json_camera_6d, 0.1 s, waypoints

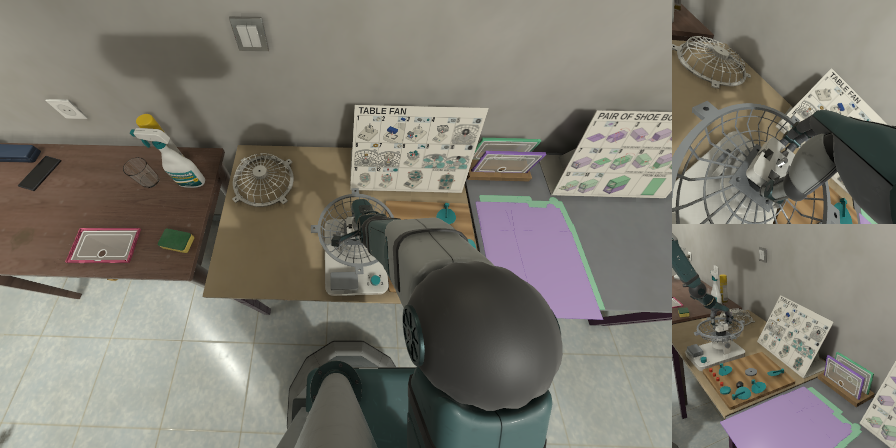R 61 2 785, -4 42 91, -2 -91 41, 54, tips 14 9 125, 21 78 125, 4 78 125. Base. Head 90 65. Camera 884, 0 -42 -91
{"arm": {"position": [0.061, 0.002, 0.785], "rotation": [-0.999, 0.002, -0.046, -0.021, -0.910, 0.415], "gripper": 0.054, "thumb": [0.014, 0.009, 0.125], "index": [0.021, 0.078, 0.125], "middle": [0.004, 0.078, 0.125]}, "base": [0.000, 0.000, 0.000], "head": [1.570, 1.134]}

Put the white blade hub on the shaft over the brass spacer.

{"arm": {"position": [0.061, 0.004, 0.789], "rotation": [-0.999, 0.002, -0.046, -0.020, -0.911, 0.413], "gripper": 0.040, "thumb": [0.015, 0.031, 0.122], "index": [0.021, 0.065, 0.123], "middle": [0.004, 0.071, 0.123]}, "base": [0.000, 0.000, 0.000], "head": [1.565, 1.134]}
